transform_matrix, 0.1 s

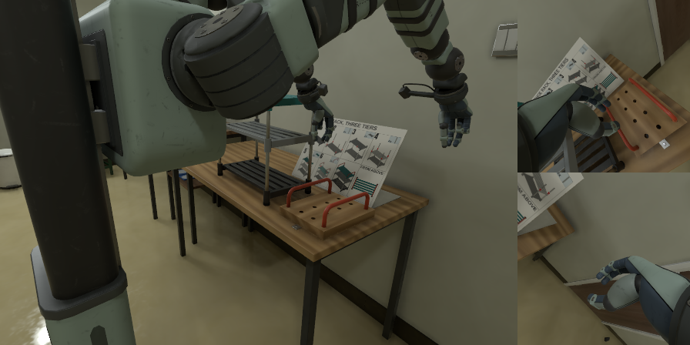R 676 -273 988, -7 -12 -99, 99 -11 -6, 28, tips 12 18 104, 20 59 105, 5 59 105, -8 34 55. L 533 12 971, -14 -7 -99, -99 6 13, 28, tips 12 -19 105, 19 -60 105, 5 -60 105, -9 -34 55. Base. Camera -137 -493 1147, 62 72 -33, 76 -65 1
right matrix: 0.099 0.993 -0.070 0.676 0.987 -0.107 -0.123 -0.273 -0.129 -0.057 -0.990 0.988; gripper: 0.028; thumb: 0.012 0.018 0.104; index: 0.020 0.059 0.105; middle: 0.005 0.059 0.105; ring: -0.008 0.034 0.055
left matrix: -0.050 -0.989 -0.138 0.533 -0.996 0.060 -0.066 0.012 0.074 0.134 -0.988 0.971; gripper: 0.028; thumb: 0.012 -0.019 0.105; index: 0.019 -0.060 0.105; middle: 0.005 -0.060 0.105; ring: -0.009 -0.034 0.055
base: 0.000 0.000 0.000

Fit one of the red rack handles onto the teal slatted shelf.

right matrix: -0.061 0.995 -0.078 0.667 0.987 0.048 -0.155 -0.276 -0.150 -0.087 -0.985 0.970; thumb: 0.013 0.018 0.104
left matrix: -0.215 -0.967 -0.136 0.540 -0.976 0.219 -0.017 0.002 0.047 0.129 -0.991 0.954; thumb: 0.012 -0.018 0.105
